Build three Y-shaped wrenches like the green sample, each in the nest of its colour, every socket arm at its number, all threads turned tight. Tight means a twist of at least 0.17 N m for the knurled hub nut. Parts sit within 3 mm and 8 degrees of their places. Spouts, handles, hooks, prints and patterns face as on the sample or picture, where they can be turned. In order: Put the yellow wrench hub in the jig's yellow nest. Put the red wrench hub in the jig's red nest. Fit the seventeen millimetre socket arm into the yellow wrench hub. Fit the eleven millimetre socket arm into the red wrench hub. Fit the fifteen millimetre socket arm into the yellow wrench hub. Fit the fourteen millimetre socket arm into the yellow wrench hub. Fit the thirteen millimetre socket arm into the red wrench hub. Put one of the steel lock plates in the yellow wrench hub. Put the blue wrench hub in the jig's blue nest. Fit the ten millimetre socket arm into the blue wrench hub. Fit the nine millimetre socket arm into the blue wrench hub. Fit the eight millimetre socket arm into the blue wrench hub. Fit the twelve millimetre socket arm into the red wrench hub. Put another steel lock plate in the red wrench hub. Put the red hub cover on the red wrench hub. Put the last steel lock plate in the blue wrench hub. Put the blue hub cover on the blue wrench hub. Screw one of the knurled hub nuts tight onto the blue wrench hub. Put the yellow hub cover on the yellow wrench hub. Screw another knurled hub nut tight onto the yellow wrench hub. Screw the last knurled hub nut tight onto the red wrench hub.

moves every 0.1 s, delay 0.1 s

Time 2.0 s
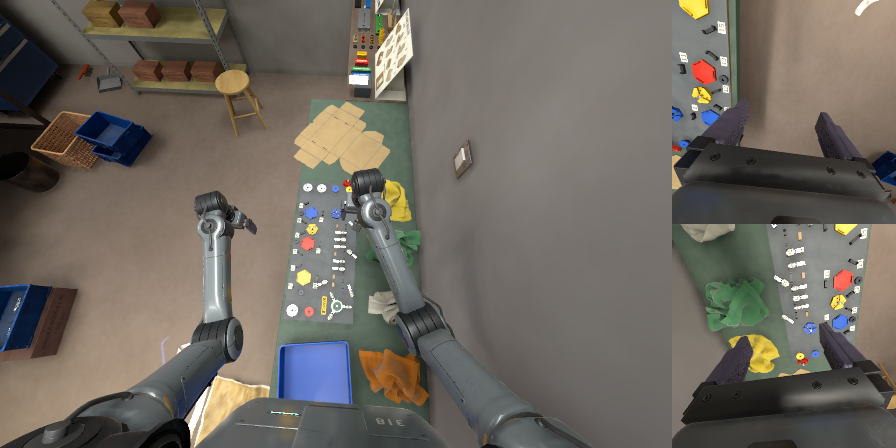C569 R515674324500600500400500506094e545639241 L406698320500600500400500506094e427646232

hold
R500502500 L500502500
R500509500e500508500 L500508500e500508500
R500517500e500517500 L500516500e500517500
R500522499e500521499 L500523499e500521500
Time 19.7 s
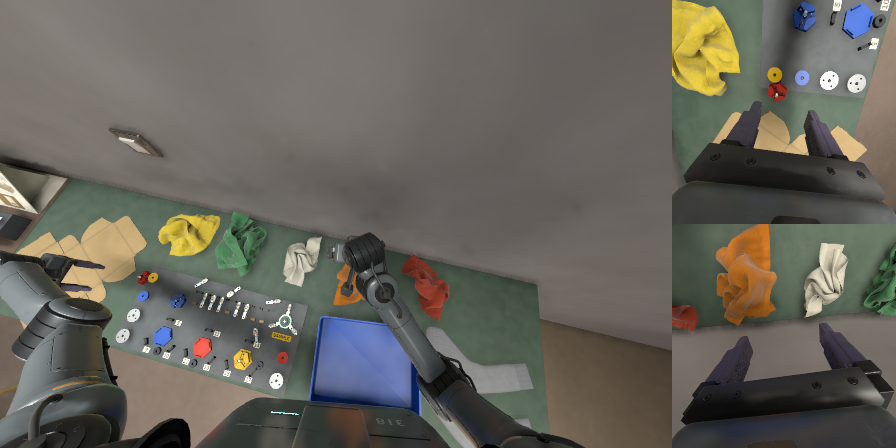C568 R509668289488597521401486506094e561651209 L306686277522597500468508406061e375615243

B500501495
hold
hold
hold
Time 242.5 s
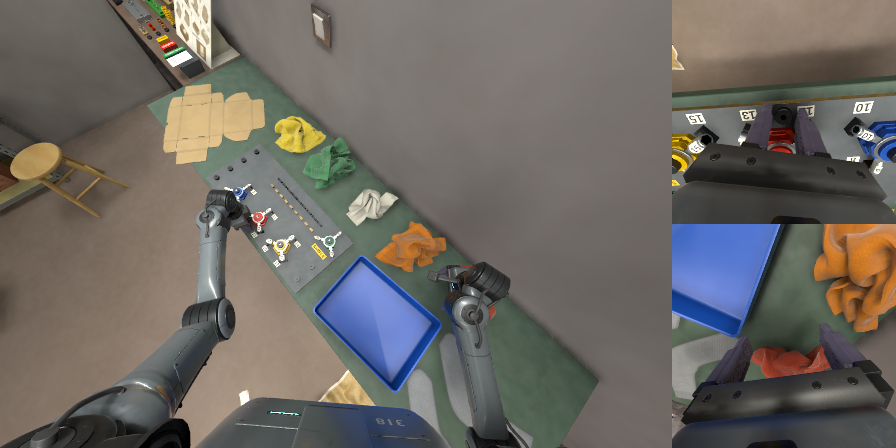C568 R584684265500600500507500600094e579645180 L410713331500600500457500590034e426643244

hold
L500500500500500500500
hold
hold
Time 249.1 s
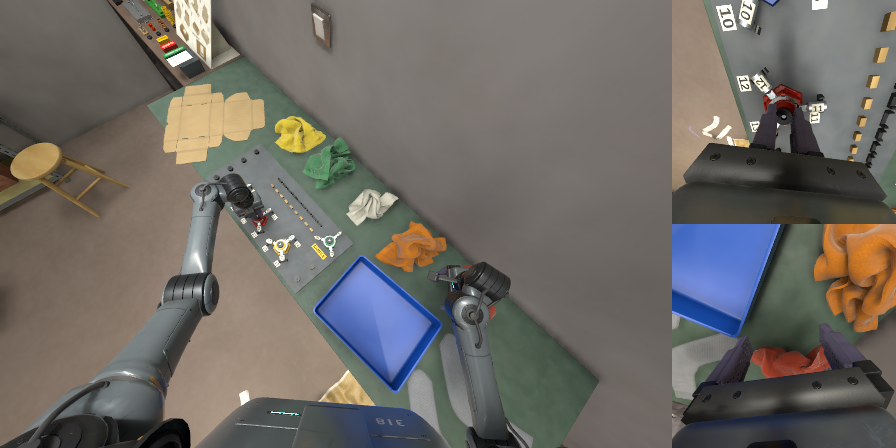C568 R584684265500600500507500600094e579645180 L422705338500600500598500522023e416631260

L500501500500555500500
L500501500500555500500
L500501500500554500500
L500501500500545500500e492492505
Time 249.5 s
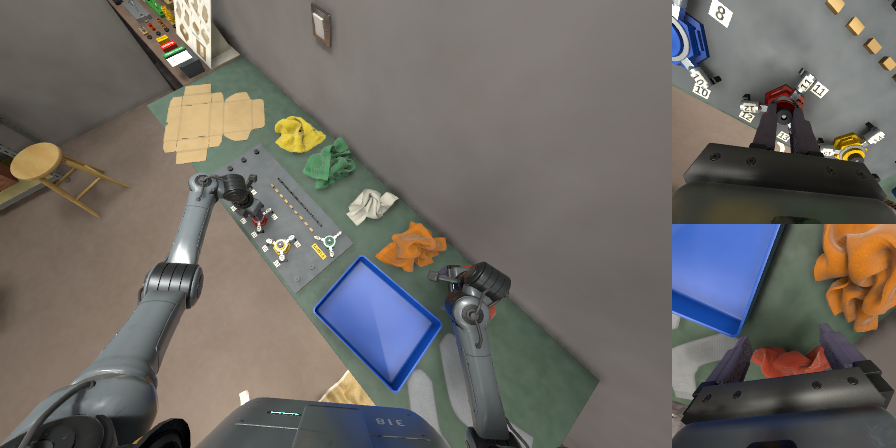C568 R584683265500600500507500600094e579645180 L422705338500600500586500449023e411627263

L500501500500533500510
L500501500500517500508
L500501500500505500500
hold
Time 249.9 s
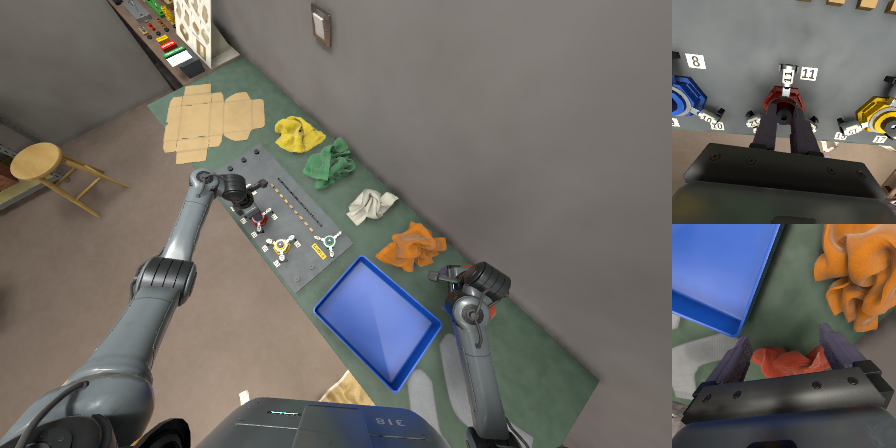C568 R584683265500600500507500600094e579645180 L422705338500600500558500419023e408624265

hold
hold
hold
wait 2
L500500500500483500500
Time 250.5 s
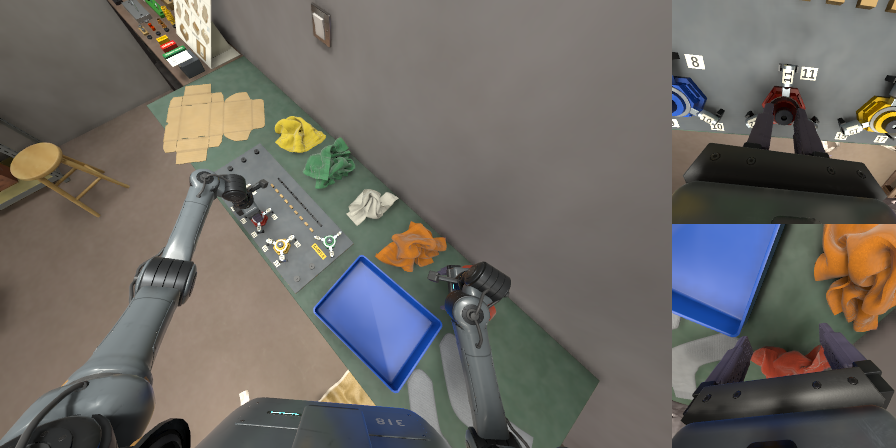C568 R584683265500600500507500600094e579645180 L422705338500600500559500419031e408624265

L500500500500465500500
L501500500500453500500e510511492
L500500500500446500500
L500501500500444500500
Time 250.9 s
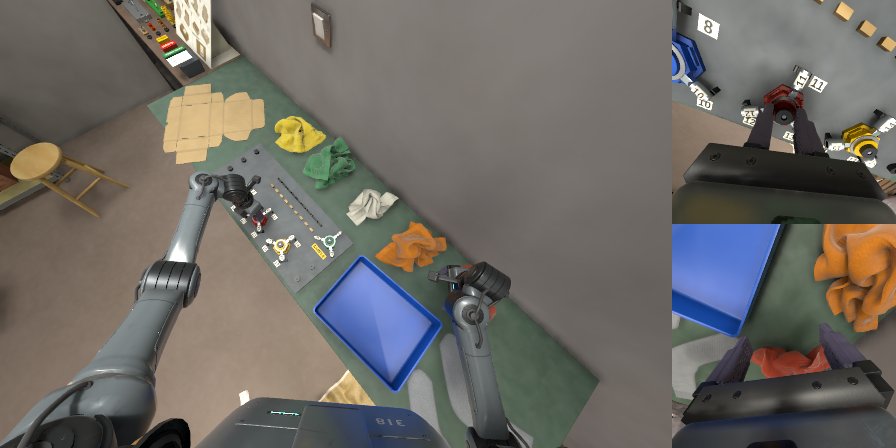C568 R584683265500600500507500600094e579645180 L422705338500600500589500454031e411627264

L500500501500444501500e516514489
L500500500500444501500
L501500499500443500500
L500500500500443500500
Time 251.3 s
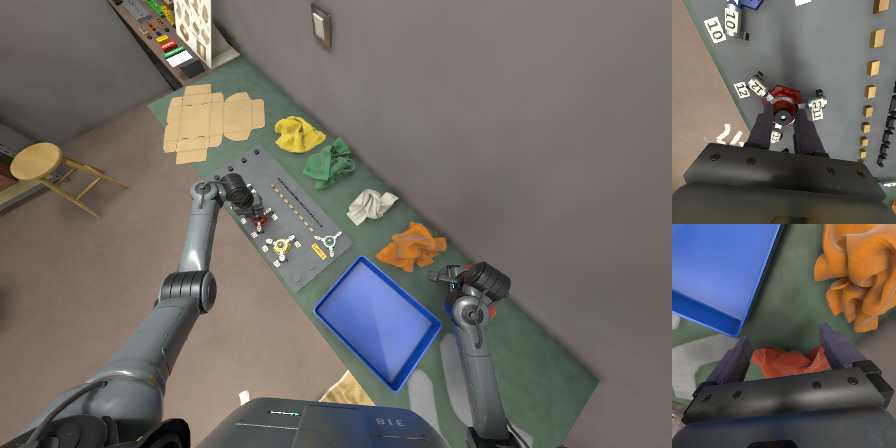C568 R584683265500600500507500600094e579645180 L422705338500600500588500548031e420634258

L499500500500444501500
L500500500501444501500
L501500500501444500500
L500500500500444500500
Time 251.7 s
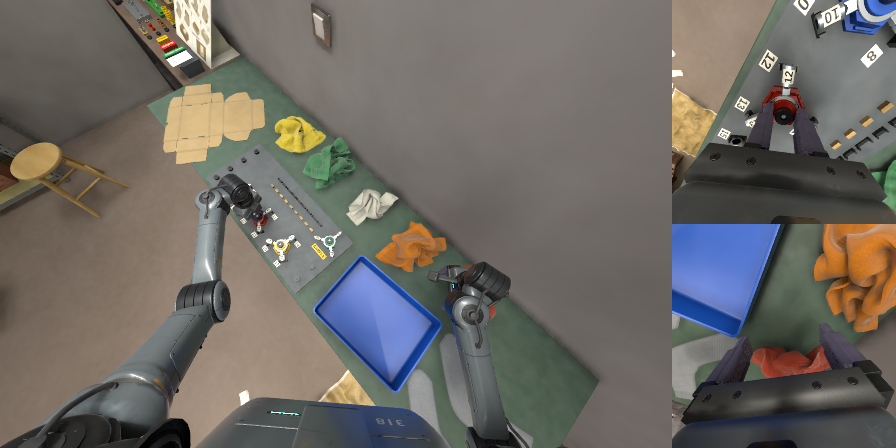C568 R584683265500600500507500600094e579645180 L422705338500600500530500596031e424638254

L499500501500444500500
L500500501500444500500
L500500500500443501500
L500500500500443501500
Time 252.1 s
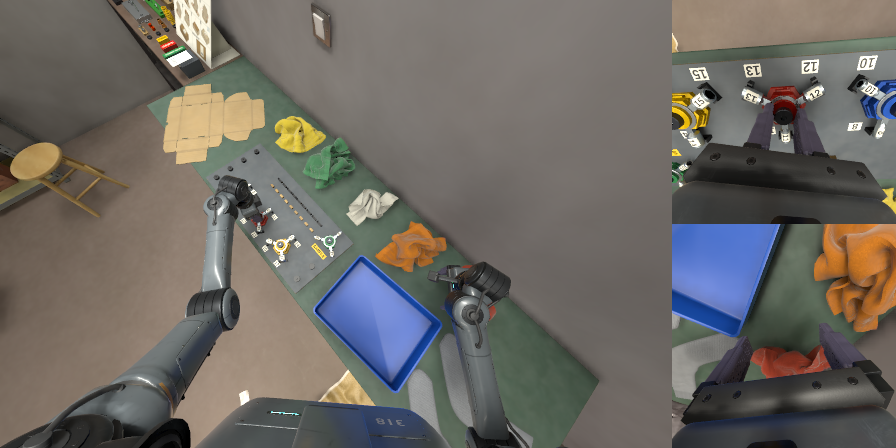C568 R584683265500600500507500600094e579645180 L422705338501600500446500584031e429640250

L500500500500444500500
L500500500500444500500
L500500500500444500500
L500500500500444500500
